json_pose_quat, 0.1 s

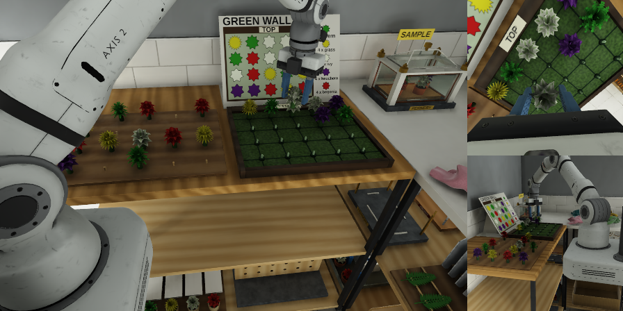R 514 -479 133, 0 0 -100, -68 -74 0, 51. Base. Camera -199 -246 499, 78 -7 -62, -8 -100 2
{"arm": {"position": [0.514, -0.479, 0.133], "rotation": [0.001, -0.932, 0.362, 0.002], "gripper": 0.051}, "base": [0.000, 0.000, 0.000]}

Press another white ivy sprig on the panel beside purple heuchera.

{"arm": {"position": [0.524, -0.504, 0.122], "rotation": [-0.001, -0.932, 0.362, -0.001], "gripper": 0.040}}
